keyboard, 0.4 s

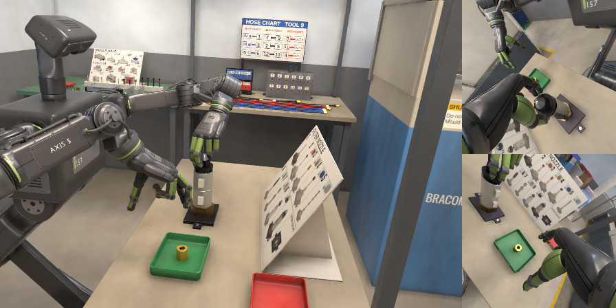R -137 397 729, 0 100 0, 96 0 29, 96, tips 15 -12 123, 24 105 124, 6 106 125, -10 40 66, -21 39 59. L -56 387 992, 0 100 0, 43 0 90, 48, tips 15 -15 124, 24 -78 126, 6 -78 125, -10 -40 66, -21 -39 59. Base. Camera 572, 2 35 94, 100 -6 0

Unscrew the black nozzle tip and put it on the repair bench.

R> s1 L> d1 s1 e21
